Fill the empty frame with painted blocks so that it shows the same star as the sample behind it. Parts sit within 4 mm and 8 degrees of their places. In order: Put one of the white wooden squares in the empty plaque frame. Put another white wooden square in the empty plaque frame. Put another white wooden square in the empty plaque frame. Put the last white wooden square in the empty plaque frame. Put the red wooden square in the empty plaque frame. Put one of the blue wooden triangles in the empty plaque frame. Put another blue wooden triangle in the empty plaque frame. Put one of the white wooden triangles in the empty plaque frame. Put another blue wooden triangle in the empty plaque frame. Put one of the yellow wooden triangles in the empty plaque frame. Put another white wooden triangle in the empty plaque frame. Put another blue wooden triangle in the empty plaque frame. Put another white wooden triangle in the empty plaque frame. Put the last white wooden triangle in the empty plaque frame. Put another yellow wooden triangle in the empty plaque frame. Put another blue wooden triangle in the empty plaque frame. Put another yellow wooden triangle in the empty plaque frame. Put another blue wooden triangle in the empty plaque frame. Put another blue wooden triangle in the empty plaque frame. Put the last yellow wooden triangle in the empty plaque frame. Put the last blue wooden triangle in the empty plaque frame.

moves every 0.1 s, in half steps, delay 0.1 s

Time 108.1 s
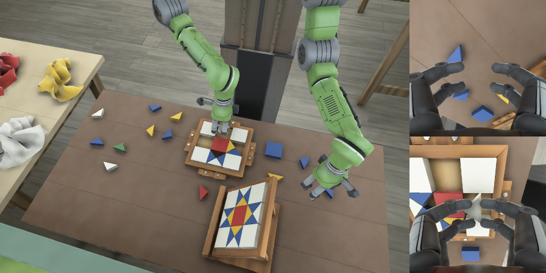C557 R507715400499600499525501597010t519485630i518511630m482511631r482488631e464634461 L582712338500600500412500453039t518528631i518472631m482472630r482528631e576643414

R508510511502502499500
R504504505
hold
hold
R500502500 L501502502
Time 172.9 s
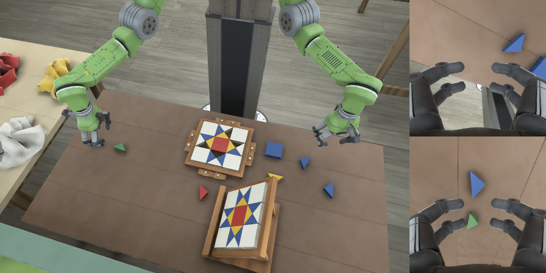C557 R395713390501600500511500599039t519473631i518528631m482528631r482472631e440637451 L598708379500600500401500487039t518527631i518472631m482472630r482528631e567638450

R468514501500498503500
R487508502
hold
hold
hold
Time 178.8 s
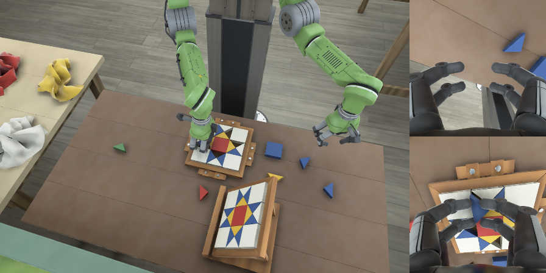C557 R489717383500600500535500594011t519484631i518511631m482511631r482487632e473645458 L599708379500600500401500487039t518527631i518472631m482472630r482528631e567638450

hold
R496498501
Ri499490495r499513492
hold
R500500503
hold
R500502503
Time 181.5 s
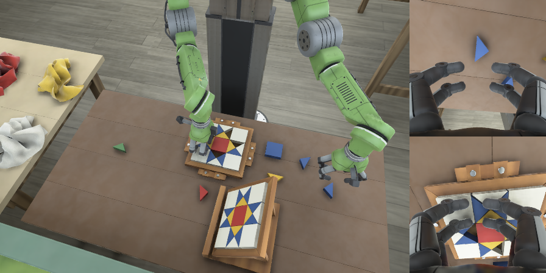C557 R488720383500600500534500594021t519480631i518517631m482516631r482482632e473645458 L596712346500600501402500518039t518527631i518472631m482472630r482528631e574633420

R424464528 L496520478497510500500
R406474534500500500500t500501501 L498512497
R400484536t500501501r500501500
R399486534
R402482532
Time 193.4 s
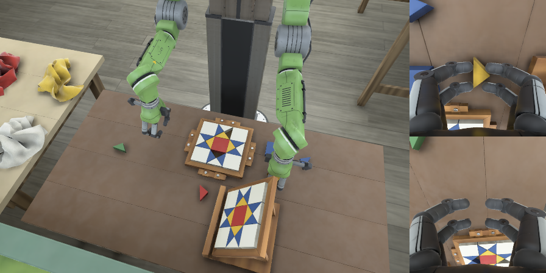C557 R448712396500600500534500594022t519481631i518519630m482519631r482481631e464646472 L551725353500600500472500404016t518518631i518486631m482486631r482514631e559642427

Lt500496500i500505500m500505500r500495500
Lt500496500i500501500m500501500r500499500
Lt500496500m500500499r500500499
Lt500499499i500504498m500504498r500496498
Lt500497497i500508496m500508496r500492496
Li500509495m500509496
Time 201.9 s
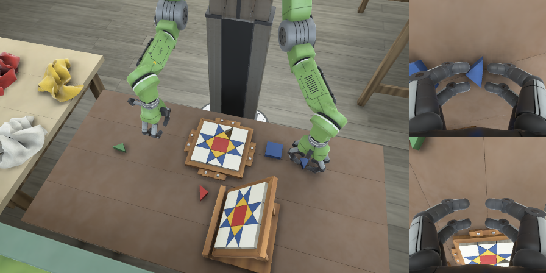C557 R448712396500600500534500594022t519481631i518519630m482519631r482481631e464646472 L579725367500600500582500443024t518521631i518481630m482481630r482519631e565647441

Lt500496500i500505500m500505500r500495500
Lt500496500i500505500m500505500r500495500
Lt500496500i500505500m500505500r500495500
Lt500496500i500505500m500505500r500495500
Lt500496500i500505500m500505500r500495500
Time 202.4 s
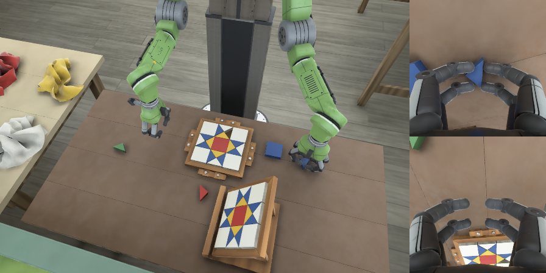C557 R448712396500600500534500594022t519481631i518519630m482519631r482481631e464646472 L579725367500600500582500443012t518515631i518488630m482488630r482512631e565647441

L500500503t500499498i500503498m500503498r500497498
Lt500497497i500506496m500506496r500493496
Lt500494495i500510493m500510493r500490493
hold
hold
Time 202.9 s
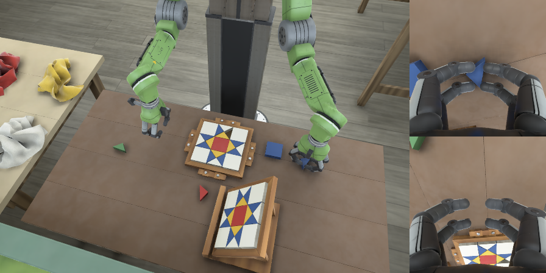C557 R448712396500600500534500594022t519481631i518519630m482519631r482481631e464646472 L579725367500600500582500443011t518515631i518488631m482488631r482512631e565647441

L497482502t501495497
L492462506500498500500
L471450514500492500500
L447450526500488500500
L424458535500484500500
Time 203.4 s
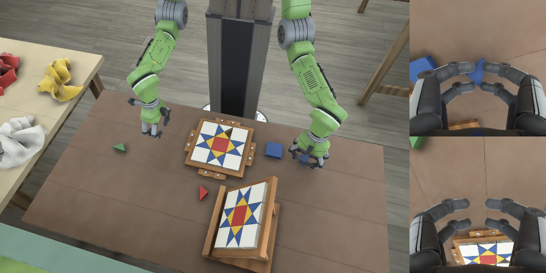C557 R448712396500600500534500594022t519481631i518519630m482519631r482481631e464646472 L576719368500600500583500445011t519515631i518488631m482489630r482512631e565647444

L412470542500484500500
L404484545503484500500
L403492543501482502500
L404496545501482502500
L404498545501484502500
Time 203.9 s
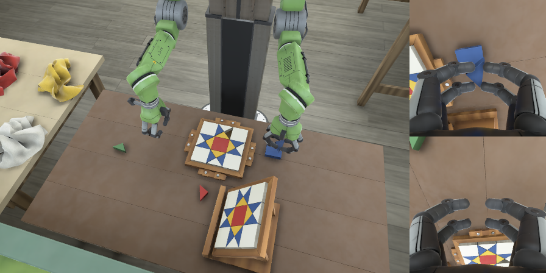C557 R448712397500600500534500594022t519481631i518519630m482519631r482481631e464646472 L554712378501600499591499458011t519515631i518488631m482489630r482513631e562647455

L402500546501484502500
L404502545500482503500
L404504545500482503500
L406506544501484502500
L417512538502486503500
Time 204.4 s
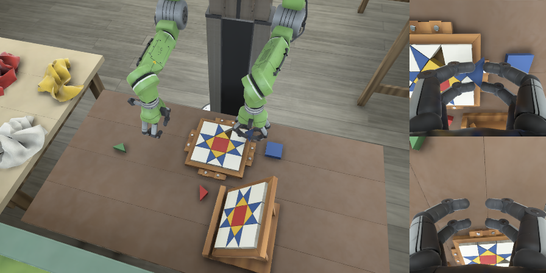C557 R448712396500600500534500594022t519481631i518519630m482519631r482481631e464646472 L528712390501600499596499472011t519515631i518488631m482489630r482513631e562648459

L434518531501488504500
L456520522500492503500
L477520512501494502500
L492512506
hold
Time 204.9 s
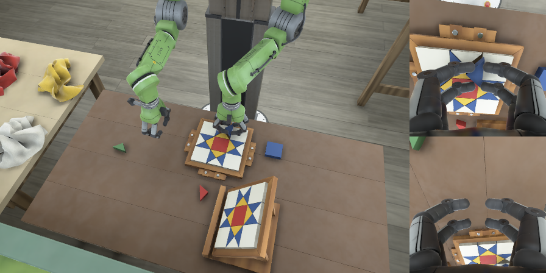C557 R448712396500600500534500594022t519481631i518519630m482519631r482481631e464646472 L513716397501600500598499482011t519515631i518488631m482489630r482513631e561649457

hold
hold
L501504502498504501500
L500508503498508501500
L500508503i501510494m501509495r501489493
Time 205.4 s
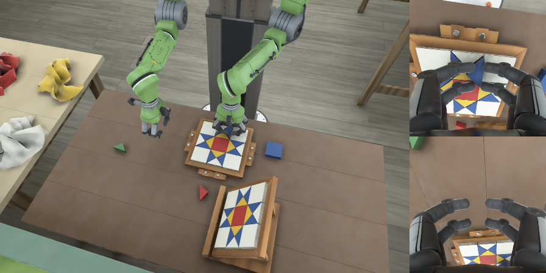C557 R448712396500600500534500594022t519481631i518519630m482519631r482481631e464646472 L513717397500600500598500481011t519515631i518488631m482489630r482513631e561649457

L500508500
L500510500500502500500
L500510500500504500500
L501510502
L501510502
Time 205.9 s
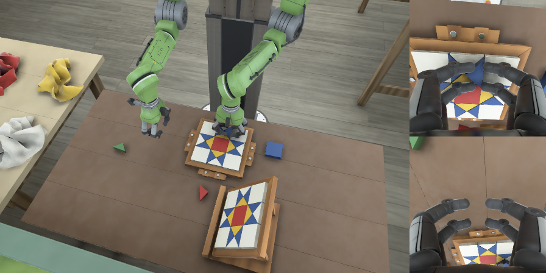C557 R448712396500600500534500594022t519481631i518519630m482519631r482481631e464646472 L513720397500600500597500477011t519515631i518488631m482489630r482513631e560649457

hold
hold
hold
Rt500494500i500506500m500505500r500494500 L501500502t500498499i500505497m500504498r500494497
Rt500488501i500511500m500511500r500489500 Lt500501500i500501500m500501500r500499500
Rt500488500i500512500m500512500r500488500 Li500499500m500499500r500501500
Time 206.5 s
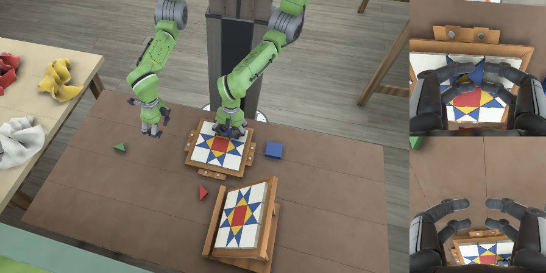C557 R448712396500600500534500594024t519480631i518520630m482520631r482480631e464646472 L513722397500600500597500477011t519515631i518488631m482489630r482513631e560650457

L500500500t500502500i500498500m500498500r500502500
Rm500504500 Lt500503500i500497500m500497500r500503500
L501496502t500505500i500493500m500492500r500507500
L505480506t500510501i500488500m500488500r500511499
L509462513t500513500i500484500m500484500r500515499
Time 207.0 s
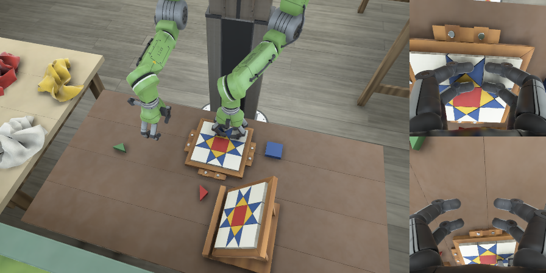C557 R448712396500600500534500594048t519468631i518532631m482532631r482468631e464646472 L513722397500600500597500477017t519518631i518485631m482486631r482516631e560650457

L521446532t500511500i500486500m500486500r500513500
L533436553
R501498502 L546446573r500504500
L553462583
L556466583
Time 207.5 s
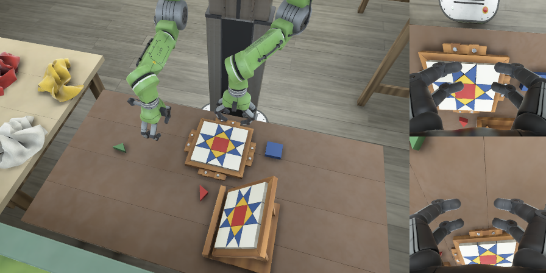C557 R448712396500600500534500594048t519468631i518532631m482532631r482468631e464646472 L518709404499600499597501477047t519532631i518469631m482469631r482531631e569647467

L553460580
L545462569
L536472556e542468541
L523492535
L512508521
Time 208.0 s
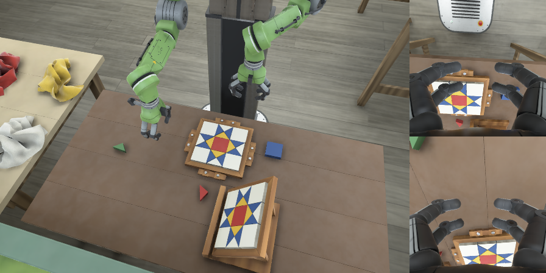C557 R448712396500600500534500594048t519468631i518532631m482532631r482468631e464646471 L532699425499600499597501477048t519532631i518468631m482468631r482532631e583640483

hold
L501502504
hold
L501500502
hold
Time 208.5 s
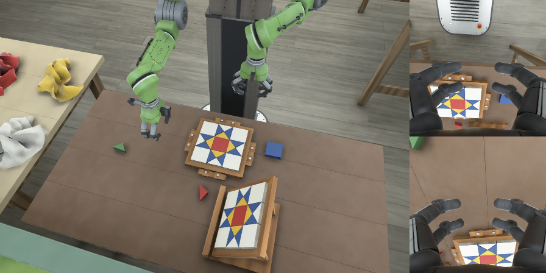C557 R448712396500600500534500594048t519468631i518532631m482532631r482468631e464646472 L534700428500600500597500477048t519532631i518468631m482468631r482532631e586639485

hold
hold
hold
R501500502
hold
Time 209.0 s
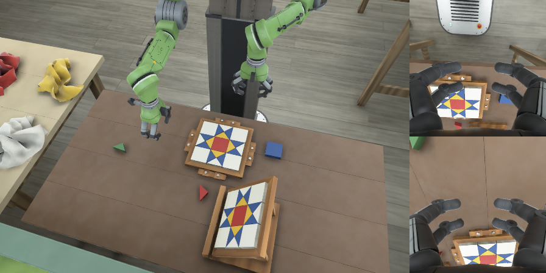C557 R448712396500600500534500594048t519468631i518532631m482532631r482468631e464646472 L534700428500600500597500477048t519532631i518468631m482468631r482532631e585639485

hold
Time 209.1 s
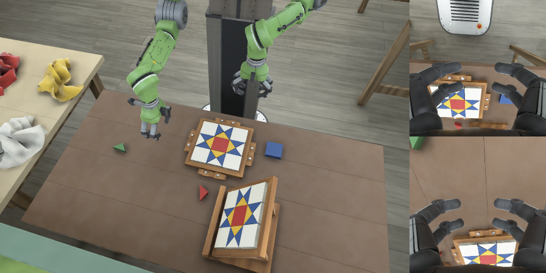C557 R448712396500600500534500594048t519468631i518532631m482532631r482468631e464646472 L534700428500600500597500477048t519532631i518468631m482468631r482532631e585639485

hold
hold
hold
hold
hold
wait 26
done
